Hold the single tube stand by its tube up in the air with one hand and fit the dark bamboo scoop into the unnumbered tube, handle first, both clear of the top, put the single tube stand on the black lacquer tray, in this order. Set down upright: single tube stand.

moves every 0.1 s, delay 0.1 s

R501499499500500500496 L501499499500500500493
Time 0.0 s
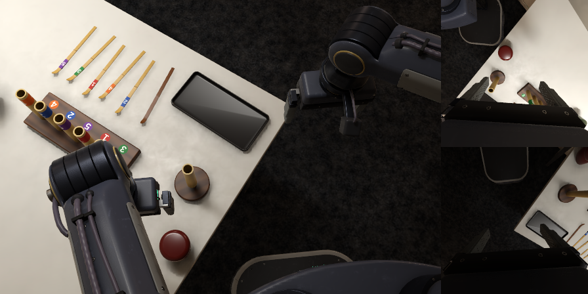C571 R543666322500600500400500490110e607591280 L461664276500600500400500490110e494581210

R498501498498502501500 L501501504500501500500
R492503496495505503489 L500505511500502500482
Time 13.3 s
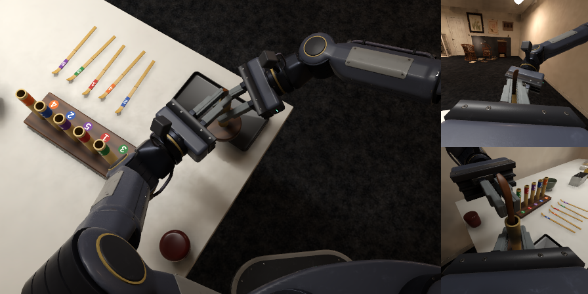C571 R495684331416545470465497594024e605626310 L500665333569507572572504431009e467597246

hold
hold
hold
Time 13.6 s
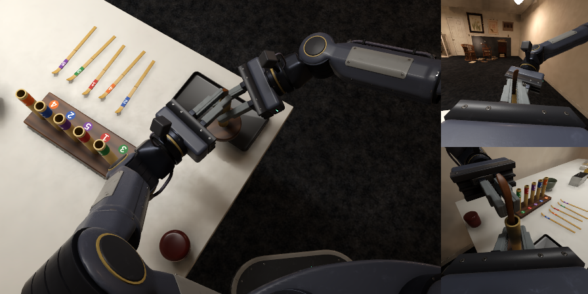C571 R495684332416545470465497594024e605626310 L500665333569507572572504431018e467597246

hold
hold
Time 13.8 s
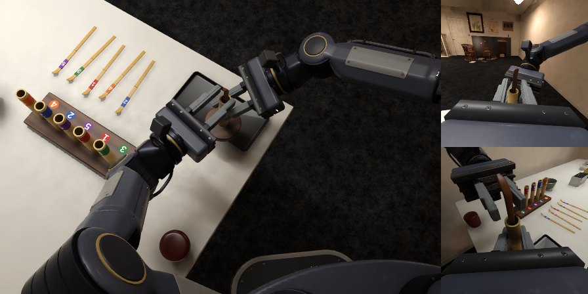C571 R495684332416545470465497594024e605626310 L500666333569507572572504431028e467597246

hold
hold
L494498491
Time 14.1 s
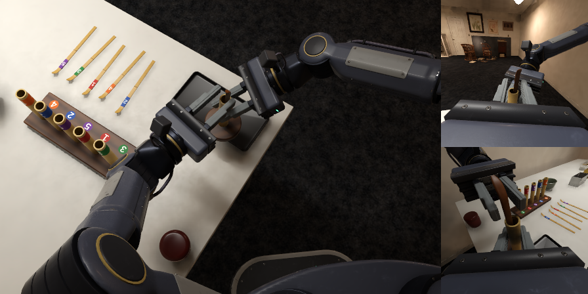C571 R495684332416545470465497594024e605626310 L500665333569507572572504431028e467597246

R501500501 L485497482500500500504
R500505509500502499500 L477493474
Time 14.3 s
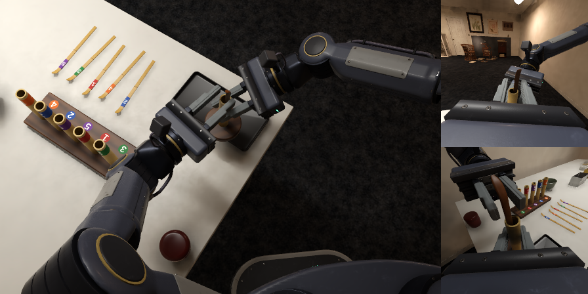C571 R495684332416545470465497594024e605627310 L497665330569508572572504431028e467596244

R499510519500504499500 L473488470500500500509
R497516528499505499500 L472484469
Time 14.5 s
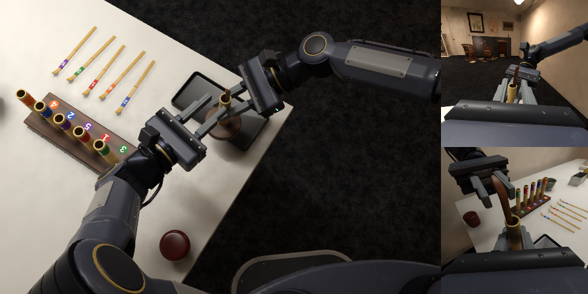C571 R494686334416545471467497594024e603629310 L493664325569507572572504431036e468594240

R497520534499506498500 L474483469500500500503
R497524531499505498500 L477484473
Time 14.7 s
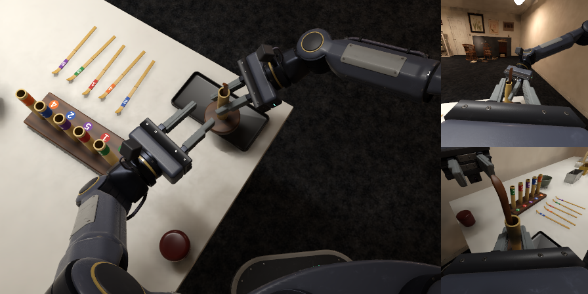C571 R494689341415546474470498595024e600633311 L487660319569508572572504431040e470591236

R498526522499504499500 L483487479
R499526512 L491492488
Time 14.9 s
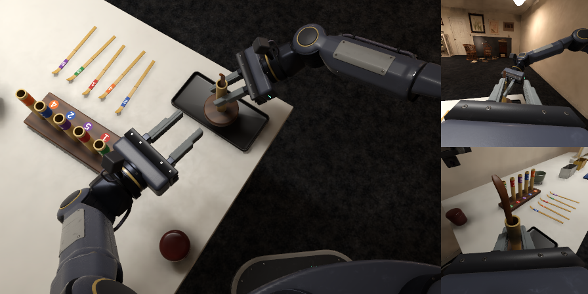C571 R493696348415547477473500596024e597639312 L481657313569508572572504431040e472590233

R501523504 L498496495
R502516500
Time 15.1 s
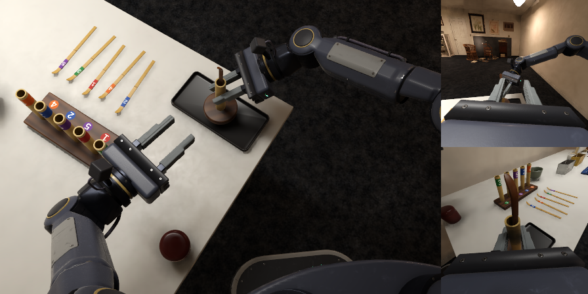C571 R492700349415547477474500597024e596643313 L481656312569508572572504431040e472590233

R501510499
R501503499
